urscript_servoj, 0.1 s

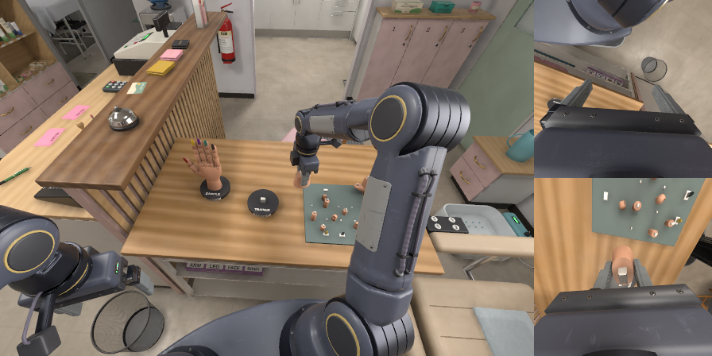R joints -4 33 -12 91 -17 57 -82, 500 -274 153, -1 -1 -100, -100 8 1, 37. L joints -32 -22 -6 128 -20 84 31, 221 214 292, 0 0 -100, 0 100 0, 110. Torso joints 547. Camera 46 -21 738, 63 -18 -76, -27 -96 0
servoj([-0.0777, 0.5690, -0.2152, 1.5834, -0.2913, 0.9881, -1.4326]) # right
rq_move(168) # right
servoj([-0.5580, -0.3814, -0.1029, 2.2337, -0.3526, 1.4602, 0.5361]) # left
rq_move(0) # left
set_torso([0.547])

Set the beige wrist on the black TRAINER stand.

servoj([-0.1998, 0.6675, -0.2313, 1.5525, -0.2571, 0.9625, -1.1767]) # right
rq_move(254) # right
servoj([-0.5578, -0.3817, -0.1041, 2.2352, -0.3525, 1.4580, 0.5352]) # left
